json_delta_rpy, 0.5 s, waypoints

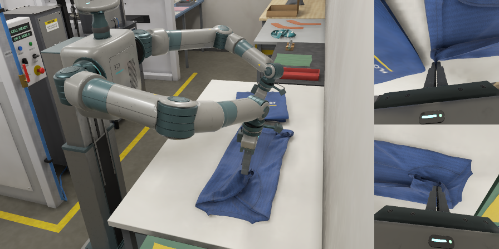R 613 -79 928, -12 0 -99, 2 -100 0, 4. L 531 396 901, -43 0 -90, 2 -100 0, 4. Base. Camera 803 -1069 1687, -33 81 -49, 94 34 -7

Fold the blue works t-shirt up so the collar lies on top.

{"right": {"position": {"x": 24.1, "y": 0.6, "z": -53.7}, "rotation": {"roll": 0.2, "pitch": 2.7, "yaw": 0.0}, "grip": 0.04}, "left": {"position": {"x": 12.1, "y": -1.1, "z": -42.1}, "rotation": {"roll": -0.2, "pitch": 4.2, "yaw": 0.0}, "grip": 0.05}, "base": {"forward": -0.1, "left": -0.1, "turn_left": 0.0}}
